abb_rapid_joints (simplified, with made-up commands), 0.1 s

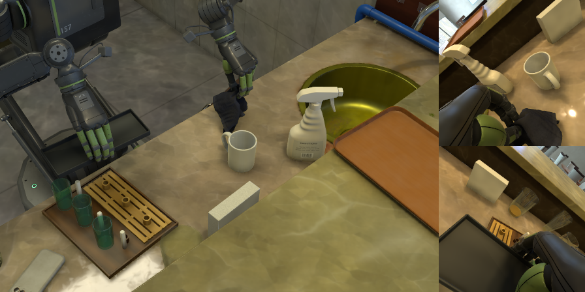R joints 83 56 -69 126 -120 96 -108, 452 -217 152, -1 0 -100, 99 -16 -1, 93, tips 15 -12 123, 21 98 126, 4 96 126, -12 96 122, -28 93 108. L joints 72 48 -64 113 50 -84 56, 523 182 114, 4 0 -100, -100 4 -4, 3, tips 17 -44 124, 23 -64 124, 8 -60 126, -10 -43 56, -22 -42 51. Torso joints 258. Base. Camera 1336 -747 1153, -48 51 -71, 71 70 2
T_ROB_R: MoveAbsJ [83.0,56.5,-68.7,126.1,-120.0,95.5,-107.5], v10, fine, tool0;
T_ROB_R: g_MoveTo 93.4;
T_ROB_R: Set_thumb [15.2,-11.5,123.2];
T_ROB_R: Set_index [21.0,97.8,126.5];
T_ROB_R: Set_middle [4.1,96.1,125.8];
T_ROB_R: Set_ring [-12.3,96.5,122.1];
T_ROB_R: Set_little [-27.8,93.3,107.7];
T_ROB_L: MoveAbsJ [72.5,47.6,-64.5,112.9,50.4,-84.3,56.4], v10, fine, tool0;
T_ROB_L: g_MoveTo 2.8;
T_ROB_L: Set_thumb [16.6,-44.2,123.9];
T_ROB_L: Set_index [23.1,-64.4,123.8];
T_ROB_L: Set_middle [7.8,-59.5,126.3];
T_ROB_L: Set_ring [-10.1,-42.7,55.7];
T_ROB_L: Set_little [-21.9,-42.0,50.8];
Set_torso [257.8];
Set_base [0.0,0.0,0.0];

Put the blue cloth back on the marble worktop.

T_ROB_R: MoveAbsJ [83.2,48.0,-70.6,124.6,-122.7,99.0,-102.1], v400, fine, tool0;
T_ROB_R: g_MoveTo 78.5;
T_ROB_R: Set_thumb [14.0,2.4,126.3];
T_ROB_R: Set_index [21.2,93.3,127.4];
T_ROB_R: Set_middle [4.2,88.2,125.9];
T_ROB_R: Set_ring [-12.0,94.6,122.3];
T_ROB_R: Set_little [-27.8,93.4,107.9];
T_ROB_L: MoveAbsJ [72.0,46.7,-64.3,103.2,50.5,-82.1,53.3], v400, fine, tool0;
T_ROB_L: g_MoveTo 0.0;
T_ROB_L: Set_thumb [20.6,-81.3,100.9];
T_ROB_L: Set_index [21.5,-52.3,119.7];
T_ROB_L: Set_middle [4.5,-36.0,113.9];
T_ROB_L: Set_ring [-10.6,-42.1,56.0];
T_ROB_L: Set_little [-21.5,-42.0,50.9];
